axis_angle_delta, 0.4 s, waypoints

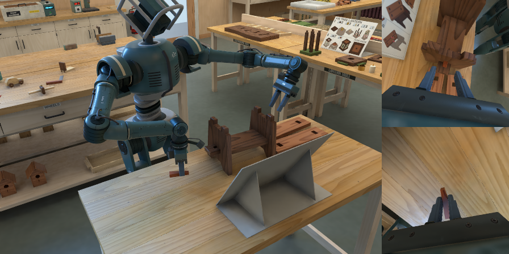R 388 -166 920, 0 1 -100, 78 -63 0, 15. L 497 328 1072, -17 -49 -86, -96 29 3, 45. Base. Camera 1246 -897 1726, -65 60 -47, 70 72 -4

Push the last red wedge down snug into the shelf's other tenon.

right position: 1.6 1.2 6.0; rotation: 0.23 0.07 -0.97 26.9; gripper: 0.1
left position: -1.0 -6.1 4.9; rotation: -0.10 0.25 0.96 21.6
base: 0.0 0.0 0.0
